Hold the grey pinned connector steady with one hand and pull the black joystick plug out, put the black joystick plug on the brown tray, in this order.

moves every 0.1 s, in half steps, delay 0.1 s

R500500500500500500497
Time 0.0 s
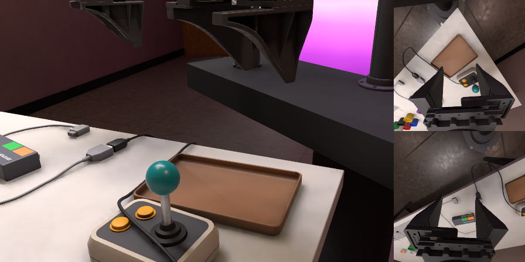C522 R469528429500600499545499411075 L519528357499600499545500411075

R496506489498496500500 L495502505499500504500
R488516470494490497494 L486508514498498512493
R478534446491482495500 L472516526495494519500
R469552423487474492492 L460522537494492529494
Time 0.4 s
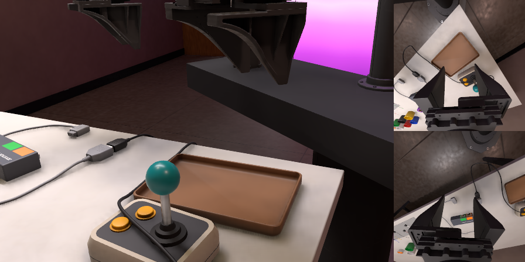C522 R467530425502600497549496413066 L517530360494600498547501412068

R465566408485470490500 L447526545492490537500
R465572398484466487495 L440528548494488542494
R469576396482466487500 L434536549492488541500
R475576399484466485500 L434544549490488539494
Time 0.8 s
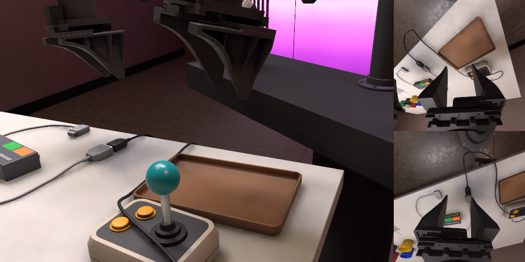C522 R461542408511599489565484425053 L506536368471595492552509415056

R481574410486468486500 L438546549490488537500
R485568423488472488500 L440552550490488537495
R490556446491480491500 L442558548490488537500
R493540465495486493500 L445558546490488537500
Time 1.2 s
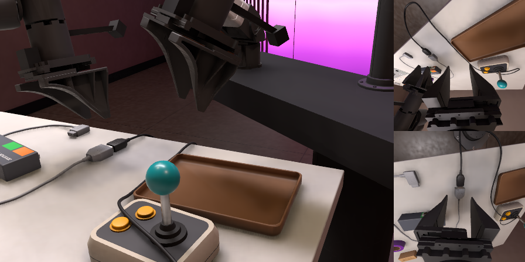C522 R457553394520597484575474439053 L493543377448584484555518418045

R497526481 L445556546491488535500
L442554548491488535500
R505512495 L449548543493490531500
L463540533494494523500
